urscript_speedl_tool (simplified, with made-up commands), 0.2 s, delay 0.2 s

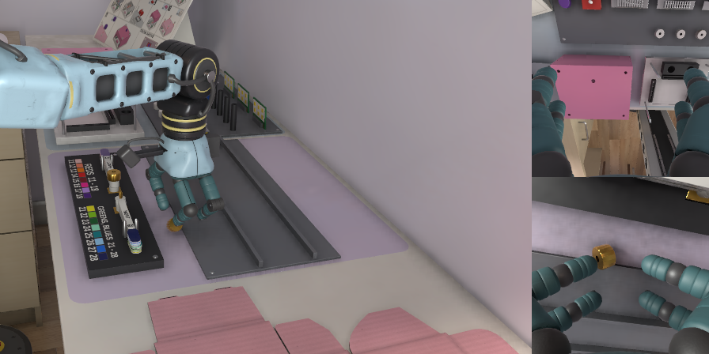R -87 427 739, 0 100 0, -54 0 84, 33, tips 19 -25 109, 19 24 110, -19 25 109, -19 -25 109. L -259 192 1292, 0 100 0, 38 0 -92, 112, tips 19 66 131, 19 -66 131, -19 -66 131, -19 66 131. Base. Camera 1216, 3 43 90, 100 -8 0

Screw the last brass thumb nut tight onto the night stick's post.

right: speedl(in_tool([0.000, -0.006, 0.000, 0.00, 0.00, 0.00]), a=5)
right: rq_move(180)
right: set_thumb([0.000, 0.000, 0.000])
right: set_index([0.000, 0.000, 0.000])
right: set_middle([0.000, 0.000, 0.000])
right: set_ring([0.000, 0.000, 0.000])
left: speedl(in_tool([0.000, 0.000, 0.000, 0.00, 0.00, 0.00]), a=5)
left: rq_move(0)
left: set_thumb([0.000, 0.000, 0.000])
left: set_index([0.000, 0.000, 0.000])
left: set_middle([0.000, 0.000, 0.000])
left: set_ring([0.000, 0.000, 0.000])
set_base([0.000, 0.000, 0.00])
